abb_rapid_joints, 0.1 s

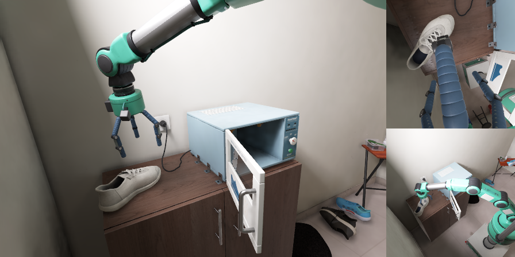R joints -39 44 11 55 -12 68 16, 803 552 226, 15 -13 -98, 44 -88 18, 128. Torso joints 287. Camera 116 638 486, 88 -38 -30, -41 -91 -7
MoveAbsJ [-39.0,44.1,11.5,54.8,-11.9,68.1,16.0], vmax, fine, tool0;
g_MoveTo 127.8;
Set_torso [287.1];

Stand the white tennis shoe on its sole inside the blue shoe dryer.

MoveAbsJ [-41.3,49.1,10.1,49.7,-12.3,68.5,16.4], vmax, fine, tool0;
g_MoveTo 127.9;
